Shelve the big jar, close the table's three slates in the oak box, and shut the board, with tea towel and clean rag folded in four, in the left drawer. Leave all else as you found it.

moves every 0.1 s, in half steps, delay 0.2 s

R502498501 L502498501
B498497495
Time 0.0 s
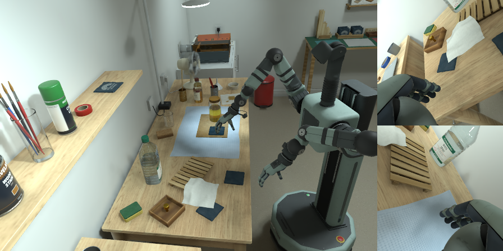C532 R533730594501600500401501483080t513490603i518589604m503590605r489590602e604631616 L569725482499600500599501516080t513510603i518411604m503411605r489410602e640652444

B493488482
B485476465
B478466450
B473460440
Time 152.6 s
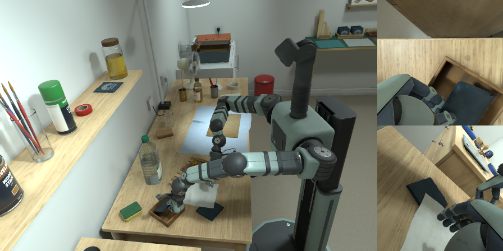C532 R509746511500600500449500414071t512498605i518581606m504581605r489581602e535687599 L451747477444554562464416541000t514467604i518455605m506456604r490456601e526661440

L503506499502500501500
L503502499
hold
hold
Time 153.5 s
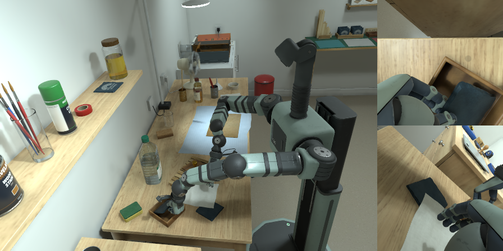C532 R509746511500600500449500414071t512498605i518581606m504581605r489581602e535687599 L450749477445556561463417542001t514469605i520455606m506455604r490456601e526663443

L498494504490500489500t500498499
L499494502490500489500t500502499i500497499m501497500r500496500
L498492504492500489500t499501499m500498500r500498500
L501494503493500492500t499505499i499494500m500494500r500495500
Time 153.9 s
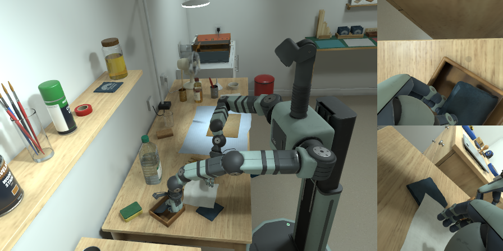C532 R509746511500600500449500414071t512498605i518581606m504581605r489581602e535687599 L450748478450565557456424548003t514469605i518453605m506454604r490455601e526667451

L501494503494500495500t499507500i499490499m499492500r500492501
Lt499507500i499492500m498491500r500491501
Lt500505501i500496501m498494501r500492501
Lt500503501i500499501m498497501r500495500
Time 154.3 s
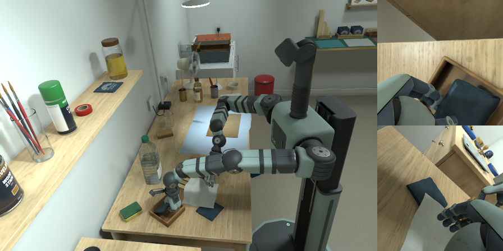C532 R509746511500600500449500414071t512498605i518581606m504581605r489581602e535687599 L449748478454571554452429552015t513474604i518446605m506447604r490448602e527671457

Li500501500r500498500
Lr500501500
Li500502500r500501500
L507496499i500502500m500501500
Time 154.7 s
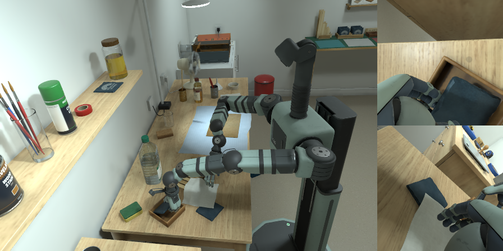C532 R509746511500600500449500414071t512498605i518581606m504581605r489581602e535687599 L449748478454571554452429552023t513478605i518442605m503442605r490442602e527671457

hold
hold
L506498496m500501500
hold
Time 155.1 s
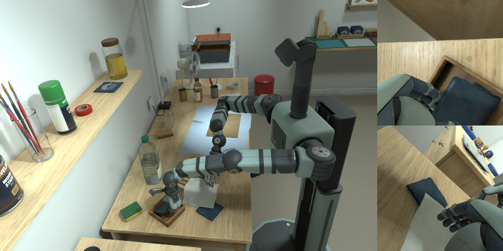C532 R509746511500600500449500414071t512498605i518581606m504581605r489581602e535687599 L449747478454571554452429552023t513478605i518443606m503443605r490443602e527671456

Li500502499
L506498496
L509498495
L511500492
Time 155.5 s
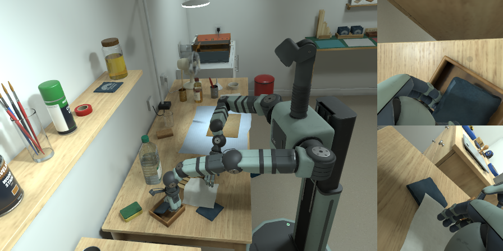C532 R509746511500600500449500414071t512498605i518581606m504581605r489581602e535687599 L449747478454571554452429552022t513478605i518444605m503443605r490443602e527670456

L512502488
L515504487
L516504490
L516502490i501500500
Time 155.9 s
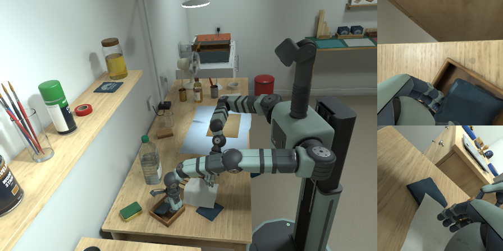C532 R509746511500600500449500414071t512498605i518581606m504581605r489581602e535687599 L451748477454571554452429552022t513478605i518444605m503443605r490443602e526667453

L517502488
L515500487
L515498487i500500501
L517498488
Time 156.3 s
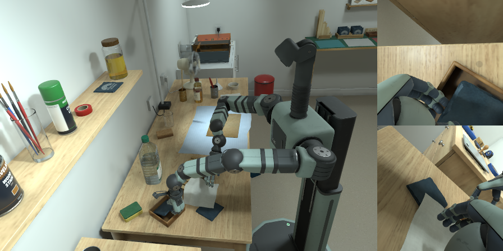C532 R509746511500600500449500414071t512498605i518581606m504581605r489581602e535687599 L453749475454571554452429552022t513478605i518444605m503443605r490443602e526664450

L515498487i499500500
L514498489
L512500493
L509498495
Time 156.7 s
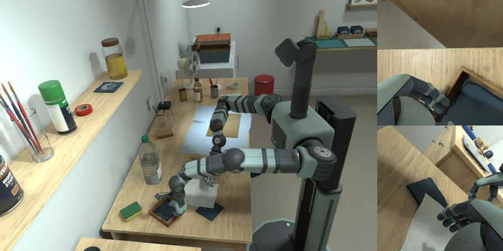C532 R509746511500600500449500414071t512498605i518581606m504581605r489581602e535687599 L456749472454571554452429552022t513478605i518444606m503443605r490443602e526661446

hold
hold
hold
hold
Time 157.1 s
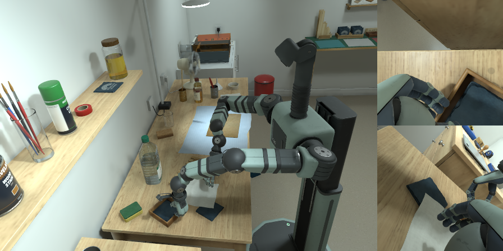C532 R509746511500600500449500414071t512498605i518581606m504581605r489581602e535687599 L457749472454571554452429552022t513478605i518444605m503443605r490443602e526660446

hold
L501500498
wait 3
R501500498t500501500 L513484491
R501502498500498500500i500499500m500499500r500499500 L524470483i500499500
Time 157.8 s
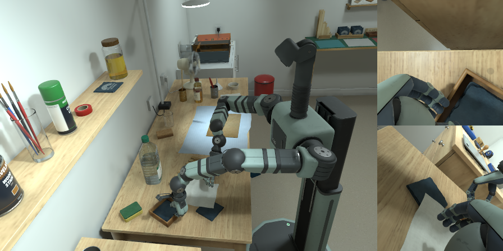C532 R509746511500600500449500414071t512498605i518581606m504581605r489581602e535687599 L457749472454571554452429552022t513478605i518444605m503443605r490443602e526660446

R499504497500496500500t500504500 L536456471502500501500
R498504499500496500500t500501500m500498500r500498500 L549454462505500504500t500501500i500498500m500499500r500499500
R496506498500494500500t500502500i500499500r500499500 L562466454512498512500
R496506500500494500500t500507500i499496500m500497500r500499500 L573484455518498518500m500498500
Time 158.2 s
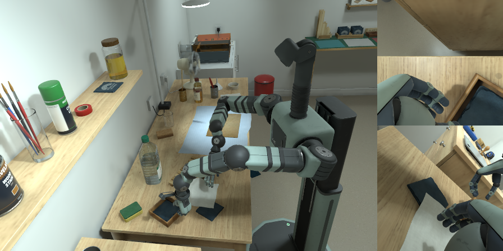C532 R508747511500600499451499413067t513500605i518580606m504580605r489580602e535687599 L464741466452569554453428551023t513479605i518443605m503443605r490443602e529648436

R496506498500494500500t500500499i500501500m500499500 L577492455520498518500t500501500i500499500m500498500r500498500
R496506498500496500500t500499500i499500500r500499500e501510498 L579494456520498518500r500499500
R498508499498494499500i500500499 L579494456522498519500t500502500i500498500m500498500r500498500
R497506501498494499500t500499500i500498500m500499500r500498500 L579494456522498519500t500501500i500499500m500499500r500499500
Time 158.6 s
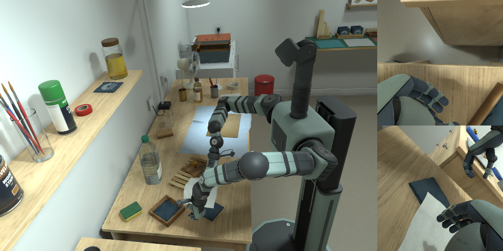C532 R507749511500600499455500411064t513502604i518579606m504578605r489580602e535688598 L479738456443554562463416539025t513480605i518442605m503441605r490441602e539641411

R495506502500494500500 L576496457519496520500t500503500i500498500m500498500r500498500
R496506500500494500500t500501500i500499500 L575500459517496519500t500501500i500499500m500499500r500499500
R496508500500496500500 L578506462516496517500t500503500i500498500m500498500r500498500
R497508501500496500500t500501500m500499500r500499500 L579514465515496514500t500501500i500499500m500499500r500499500
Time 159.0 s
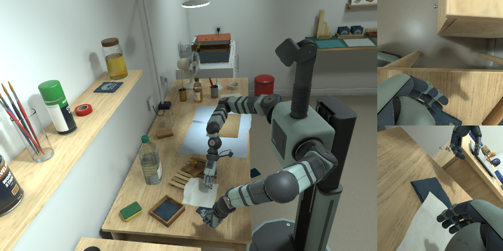C532 R505751511501600499459499409063t513501604i518577605m504577605r489578602e535689598 L495737447434535567476406525029t512482605i518440605m503439605r490439602e556645390

R497506501498494499500i500499500 L579516465514496513500t500502500i500498500m500498500r500498500
R496506500498494499500t500502500m500498500r500498500 L577516464512494512500t500501500i500499500m500499500r500499500
R496506500500494500500t500504500i500497500r500499500 L574516467512494512500t500502500i500498500m500498500r500498500
R497506501500494500500t500501500i500499500m500499500r500499500 L569516467509496513500t501500500i500501500m500501500r500501500e626566465
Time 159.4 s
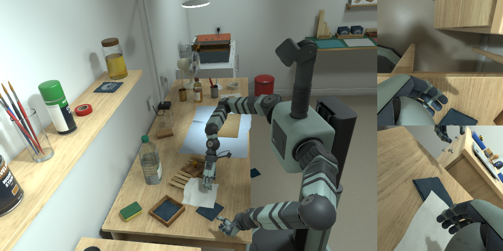C532 R504753511502600498463499407061t513502604i517576605m504576605r489577602e535689598 L511740438429521567485402514033t512483605i518438605m503438606r489437602e577656375

R497504501r500499500e497502496 L558512477510498511500t500502500i500498500m500498500r500498500e602550482
R499502502500498500500e499506497 L545510489509498509500
R496502503500498500500e499504497 L539508488506498505500
R496504503498498499500 L536508484505498504500
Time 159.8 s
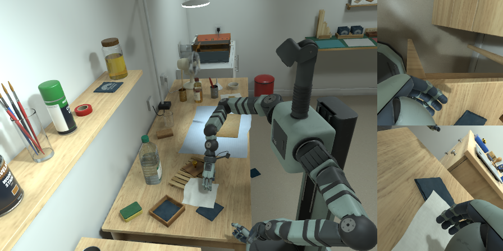C532 R504754511502600498466499406059t513504605i517575605m504576605r490576602e534690597 L524743433426510566493400507035t513485605i518437605m503436606r489436602e597665370

R499504502498496499500t500501500i500499500m500499500 L543512489505496504500
R499506502500496500500 L560524504505494504500
R497506501500496500500r500499500 L573532519505494504500
R497506501500494500500m500499500 L576534527502492505500
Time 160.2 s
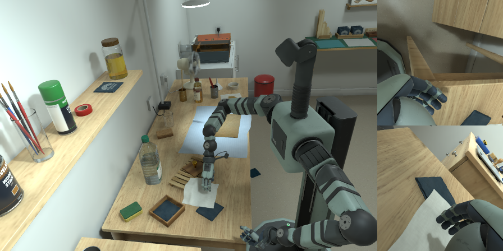C532 R503755511502600498468498405058t513504604i517575605m504575605r490576602e534690597 L533746431424505564496400503037t512485605i518436605m503436606r489435602e597662370

R497506501500494500500t500501500i500499500r500498500 L574534531503492504500
R495506502500494500500t500506500i500497500m500498500 L572536530503494504500
R497506501498494499500t500501500i500499500m499500500 L568534526501494503500
R497504501498496499500m500499500 L555526520501496503500
